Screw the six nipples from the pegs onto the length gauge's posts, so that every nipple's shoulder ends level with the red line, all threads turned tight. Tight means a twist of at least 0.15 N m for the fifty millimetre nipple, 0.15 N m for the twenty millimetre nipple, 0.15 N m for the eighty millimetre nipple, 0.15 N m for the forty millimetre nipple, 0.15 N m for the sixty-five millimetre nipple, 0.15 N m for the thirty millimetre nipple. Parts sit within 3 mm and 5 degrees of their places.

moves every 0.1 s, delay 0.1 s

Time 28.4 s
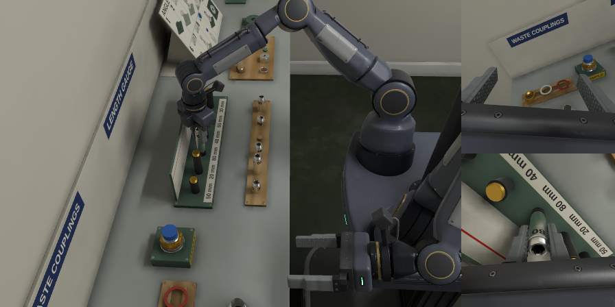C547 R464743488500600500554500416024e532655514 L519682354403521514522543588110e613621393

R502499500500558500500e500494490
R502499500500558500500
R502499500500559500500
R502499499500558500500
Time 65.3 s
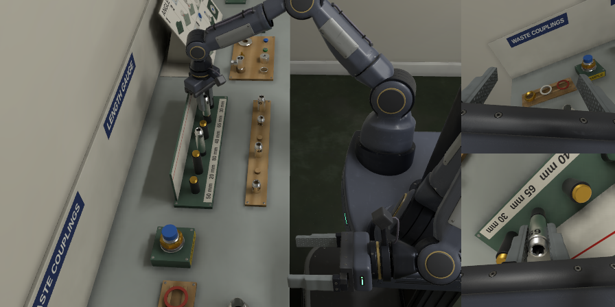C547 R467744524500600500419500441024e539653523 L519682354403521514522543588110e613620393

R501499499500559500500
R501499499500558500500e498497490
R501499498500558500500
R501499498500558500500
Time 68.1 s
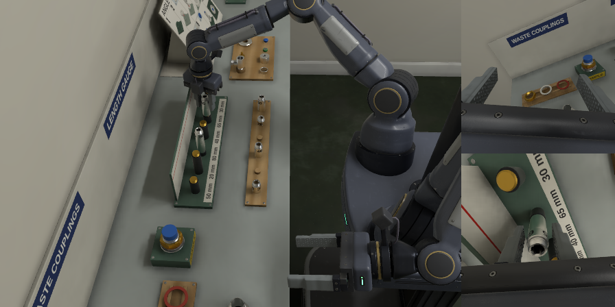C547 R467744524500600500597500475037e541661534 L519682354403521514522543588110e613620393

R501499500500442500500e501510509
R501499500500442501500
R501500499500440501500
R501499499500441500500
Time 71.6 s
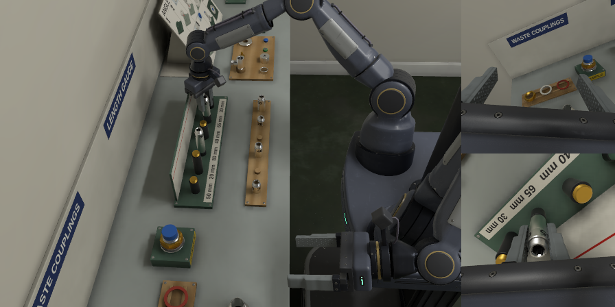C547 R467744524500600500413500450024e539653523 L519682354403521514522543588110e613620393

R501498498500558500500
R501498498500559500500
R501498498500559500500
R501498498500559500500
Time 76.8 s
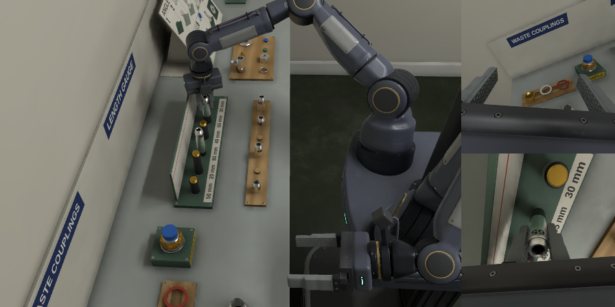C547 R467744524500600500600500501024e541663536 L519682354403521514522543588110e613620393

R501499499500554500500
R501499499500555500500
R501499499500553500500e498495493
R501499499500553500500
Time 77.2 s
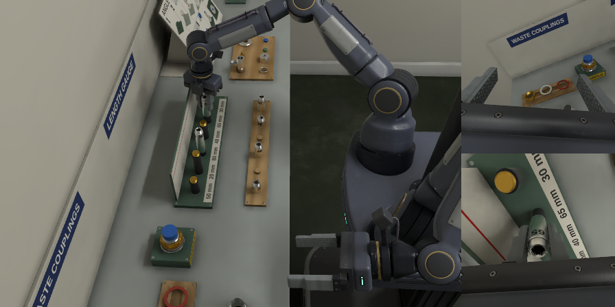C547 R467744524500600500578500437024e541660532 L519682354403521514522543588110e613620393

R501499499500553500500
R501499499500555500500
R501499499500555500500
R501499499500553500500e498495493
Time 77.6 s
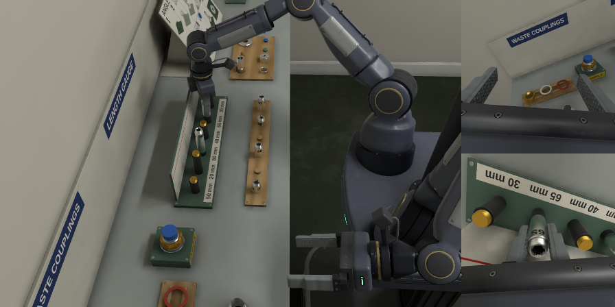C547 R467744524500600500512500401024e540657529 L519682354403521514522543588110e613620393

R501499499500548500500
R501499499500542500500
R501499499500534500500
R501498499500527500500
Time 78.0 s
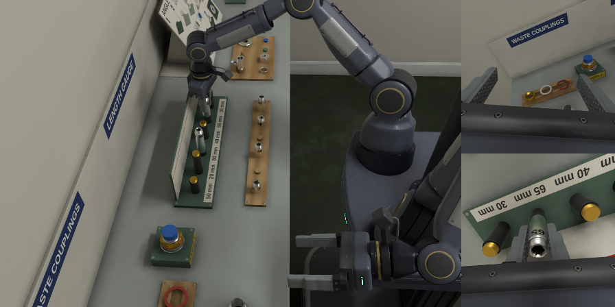C547 R467744524500600500454500411024e539655526 L519682354403521514522543588110e613620393

R501498499500516500500
hold
R501498499500502500500
hold
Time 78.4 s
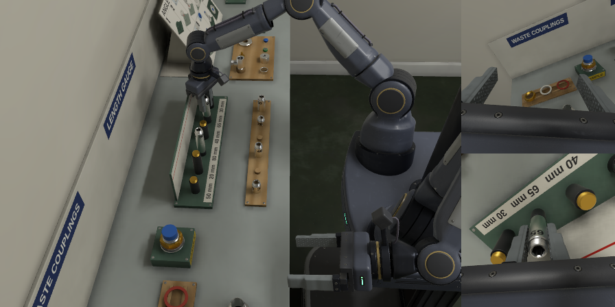C547 R467744524500600500443500418024e539655525 L519682354403521514522543588110e613620393

R501498499500501500513
hold
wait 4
R501498501500499500500
R501493500500491500500
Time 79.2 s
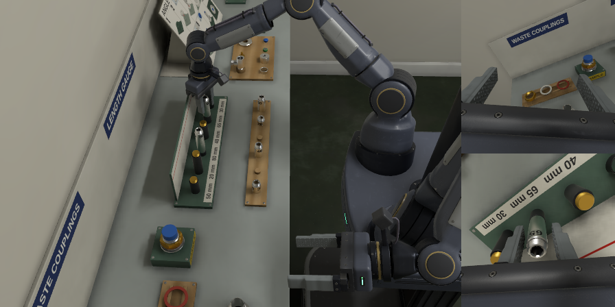C547 R467744524500600500442500418037e539655525 L519682354403521514522543588110e613620393

R500485500500481500500
R500473500500467500500
R502465500500455500500
R506465501500449500500
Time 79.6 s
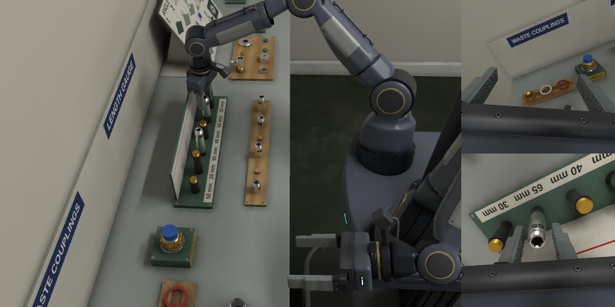C547 R467734524500600500483500401037e542652526 L519682354403521514522543588110e613620393

R510471503500447500500e514494510
R517481505500445500500e518494515
R525491507500445500500
R530498508500446500500
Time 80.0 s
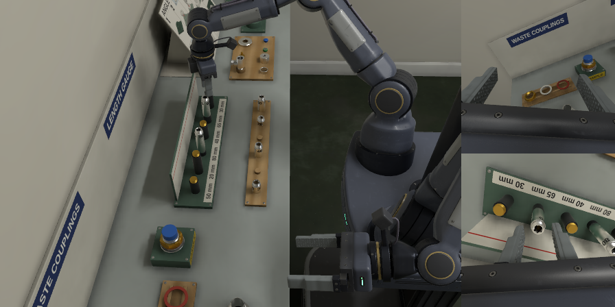C547 R472726525500600500548500412037e549649531 L519682354403521514522543588110e613620393

R533502509500445500500
R534505509500444500500
R534507509500444500500
R534510509500445500500e527498515
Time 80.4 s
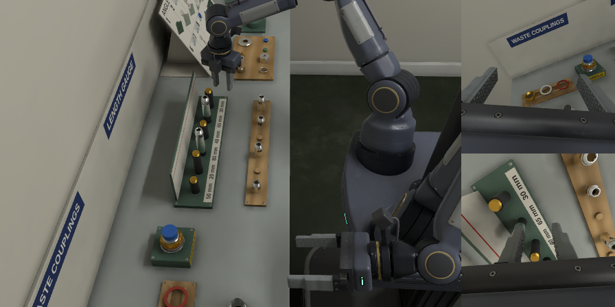C547 R485728529500600500596500472037e561645537 L519682354403521514522543588110e612620393

R534512510500444500500e527499516
R535514510500444500500e527499514
R535515509500445500500e526499512
R534516509500447500500
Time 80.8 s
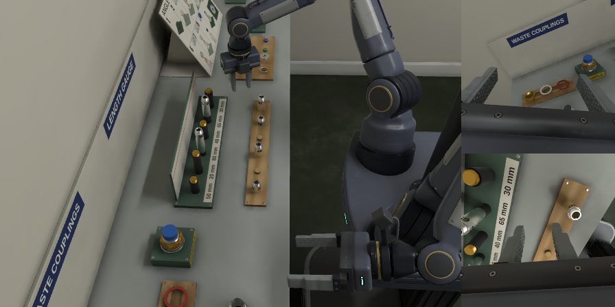C547 R499733533500600500587500549037e572645543 L519682354403521514522543588110e613620393

R531515509500450500500
R525511507500461500500
R517507504500474500500
R509503501500486500500
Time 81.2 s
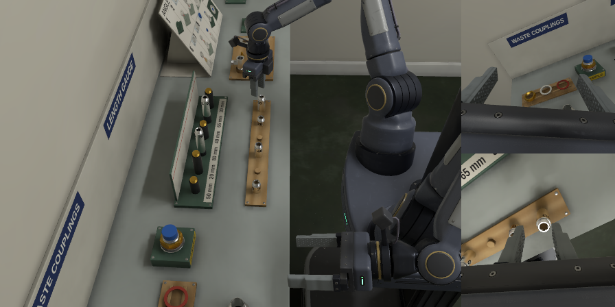C547 R511739536500600500542500591037e580644545 L519682354403521514522543588110e613620393

R503501500
hold
hold
hold
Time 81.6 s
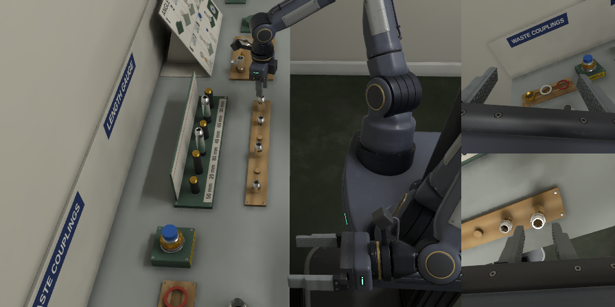C547 R512740536500600500534500594037e581645545 L519682354403521514522543588110e613620393

R501504499
R501510499
R500519499
R500524500
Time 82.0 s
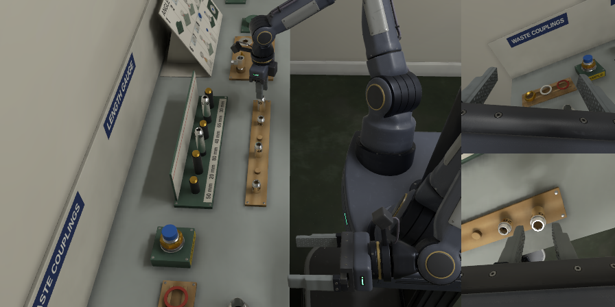C547 R512744536500600500534500594037e579647547 L519682354403521514522543588110e613620393

R500526500
R501525499
R501520499
R500512499
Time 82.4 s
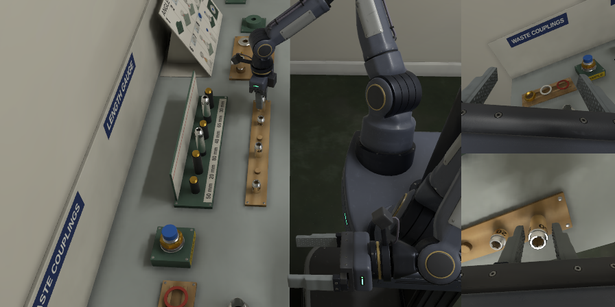C547 R512754536500600500534500594037e575652550 L519682354403521514522543588110e613620393

R500505500
hold
hold
R501499499500500500476
R501500499
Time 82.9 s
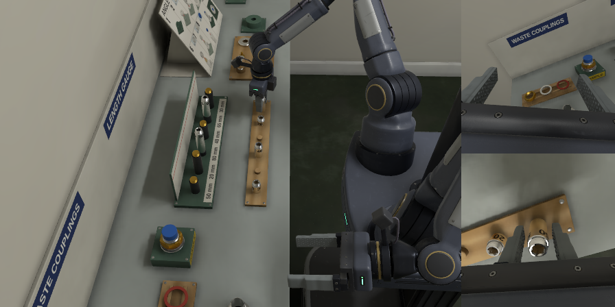C547 R512756536500600500535500594037e575653550 L519682354403521514522543588110e613620393

hold
hold
hold
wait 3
R501492500e503499500
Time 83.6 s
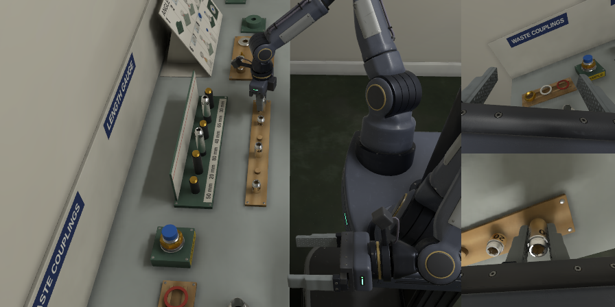C547 R512756536500600500535500594024e575653550 L519682354403521514522543588110e613620393

R501483500500499500500e507494498
R501470499500498500500e511486493
R499459498500497500500e513481489
R496453492501495500500e510480486
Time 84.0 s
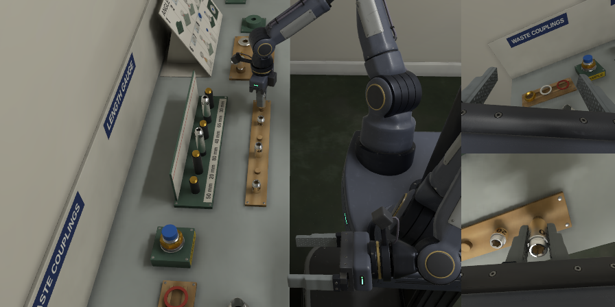C547 R512748536500600500533500595024e579648547 L519682354403521514522543588110e613620393

R491452483500493500500
R484461469500491500500
R478475459500490500500
R474489453500490500500
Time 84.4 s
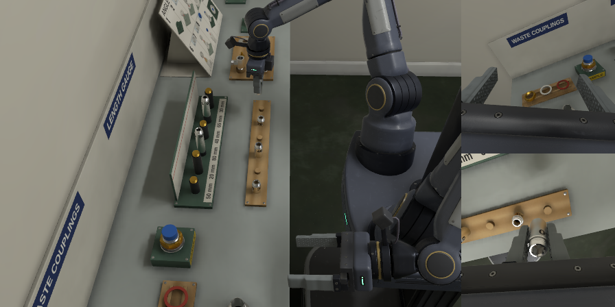C547 R507731528500600500523500597024e576643543 L519682354403521514522543588110e613620393

R472496451500490500500
R473500451500490500500
R473500451500491500500
R473500450500491500500e458518486
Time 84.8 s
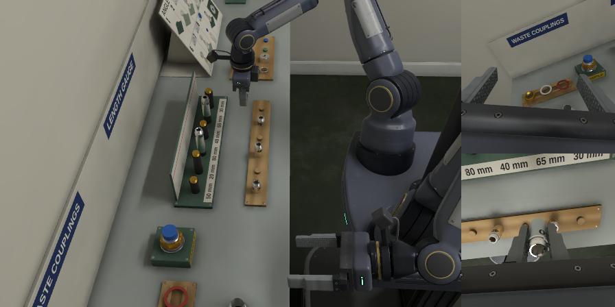C547 R493729505500600500507500600024e560649539 L519682354403521514522543588110e613620393

R473499451500490500500
R473499451500490501500
R473499450500490501500
R473500450500490501500
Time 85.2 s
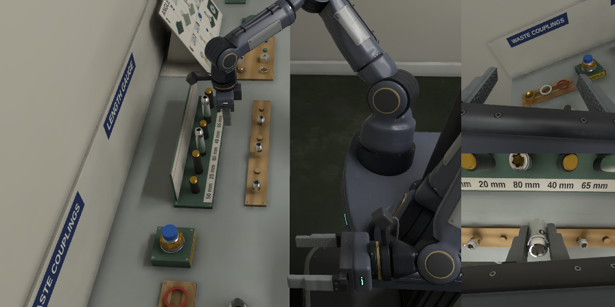C547 R481729485500600500492500600024e542656530 L519682354403521514522543588110e613620393

R474500451500490500500
R474500452500490500500
R473499452499490501500
R476499456499491501500e474518462
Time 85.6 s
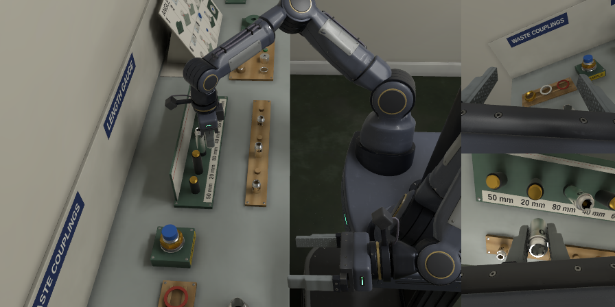C547 R469730465501600500478500598024e528662515 L519682354403521514522543588110e613620393

R480500462500493501500
R485500472500495501500
R491499483500497501500
R496498492500498500500
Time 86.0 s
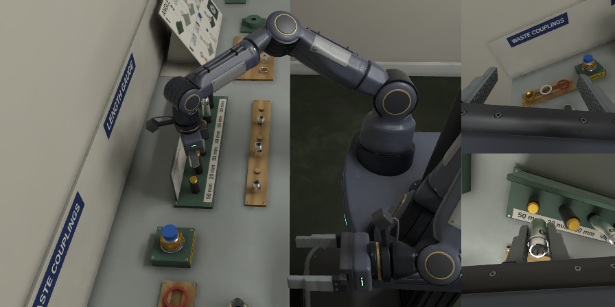C547 R462730453500600500471500596024e522667503 L519683354403521514522543588110e613620393

R499499498500499500500
hold
hold
hold
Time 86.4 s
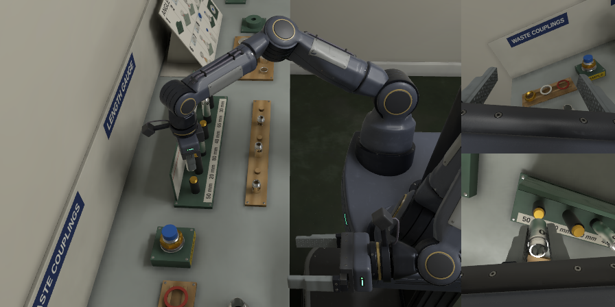C547 R461730452500600500470500595024e521667502 L519682354403521514522543588110e613620393

hold
hold
R501499501
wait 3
R501504500
R501511500
R501520501
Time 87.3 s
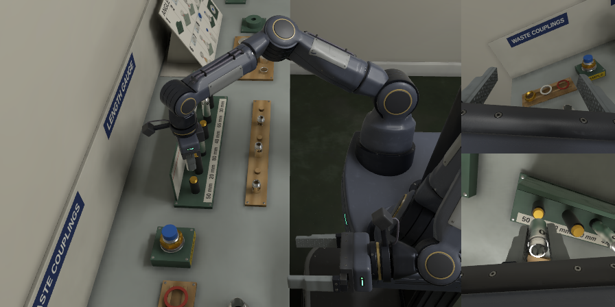C547 R461731452500600500469500595024e521668503 L519682354403521514522543588110e613620393

R501524501
R502521501
R502515500
R501509500
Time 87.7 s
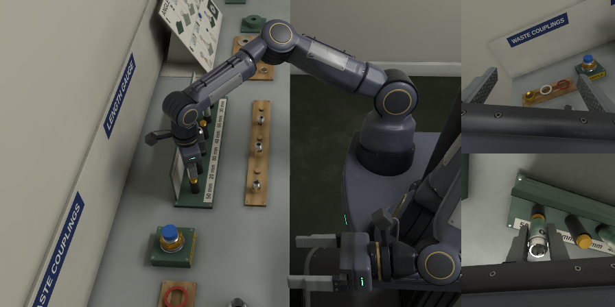C547 R461740453500600500470500595024e520671504 L519683354403521514522543588110e613620393

R501506500
R501503500
hold
R501500500
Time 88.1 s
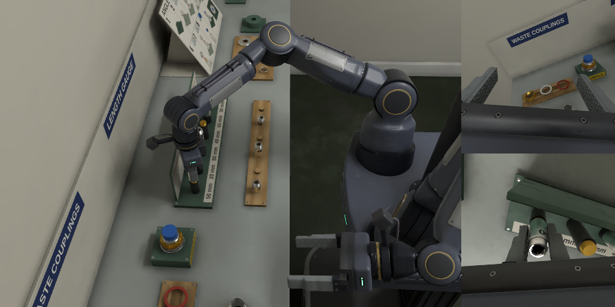C547 R461743452500600500470500595024e520672504 L519682354403521514522543588110e613620393

hold
R501500500500504500500
R501500500500523500500e500500500
R501500500500545500500
R501500500500557500500
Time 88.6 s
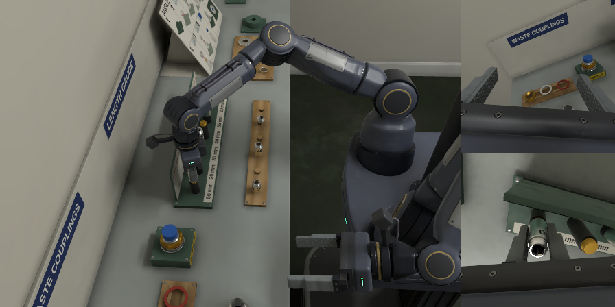C547 R461743452500600500500500600024e520672503 L519682354403521514522543588110e613620393

R501500500500559500500
R501500500500559500500e502494496
R501500500500558500500
R501500500500559500500
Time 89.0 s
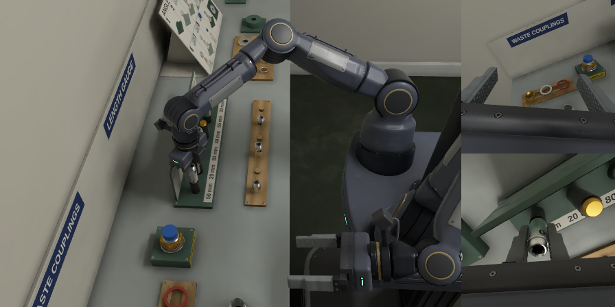C547 R461743452500600500575500566024e521668501 L519683354403521514522543588110e613620393

R501500501500558500500
R501500501500559500500
R501500501500559500500e502494495
R501500501500559500500
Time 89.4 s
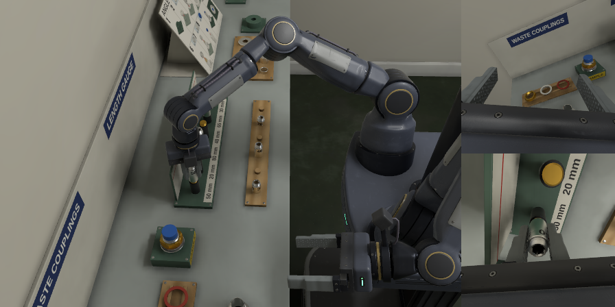C547 R461743452500600500600500500024e522665499 L519683354403521514522543588110e613620393

R501500501500558500500
R502500500500559500500
R502500500500559500500
R502500500500559500500e502494493
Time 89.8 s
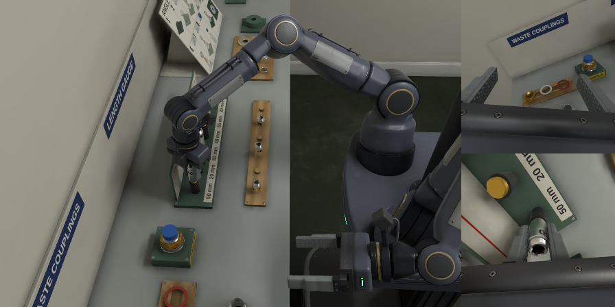C547 R461743452500600500567500426024e523661495 L519683354403521514522543588110e613620393

R502500500500559500500
R502500500500559500500
R502500500500559500500
R502500500500559500500
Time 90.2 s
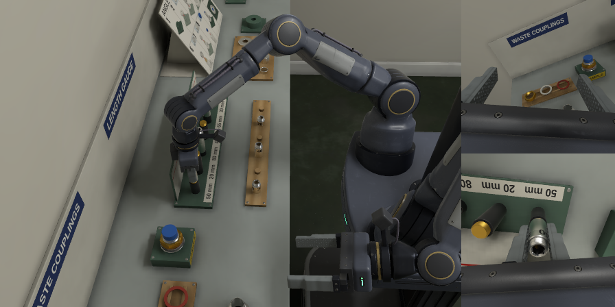C547 R461743452500600500490500401024e524658491 L519682354403521514522543588110e613620393

R502500500500558500500
R502500500500558500500e503495491
R502500500500558500500
R502500500500559500500
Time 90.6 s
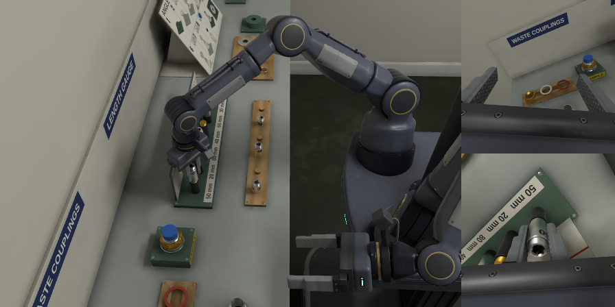C547 R461743453500600500420500441024e526655487 L519683354403521514522543588110e613620393

R502500500500558500500
R501500500500558500500
R501500500500555500513
R501500500500538500500e502498494
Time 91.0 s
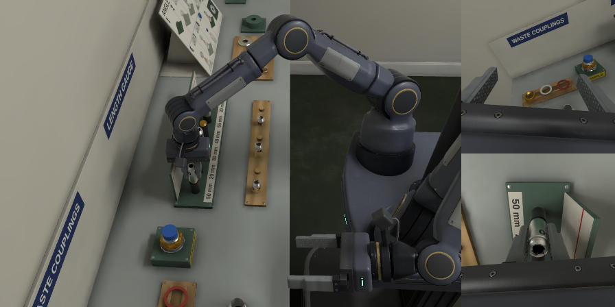C547 R461743453500600500404500528024e527653481 L519682354403521514522543588110e613620393

R501500500500514500500
R501500500500481500500
R501500500500456500500
R501499501500444500500
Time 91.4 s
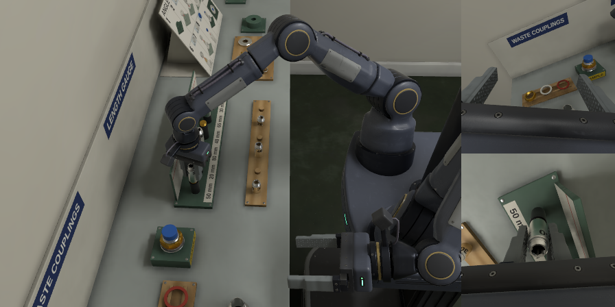C547 R461743452500600500403500523037e527654483 L519683354403521514522543588110e613620393

R501499500500441500500
R501499501500442500500
R501499500500441500500e495508514
R501499501500441500500
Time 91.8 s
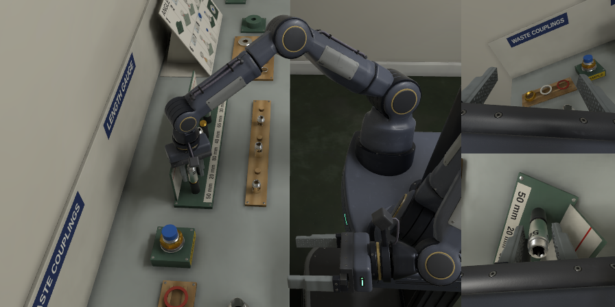C547 R461743452500600500417500444037e525656488 L519682354403521514522543588110e613620393

R501499500500441500500
R501499500500441500500
R501499500500442500500
R501499500500442500500
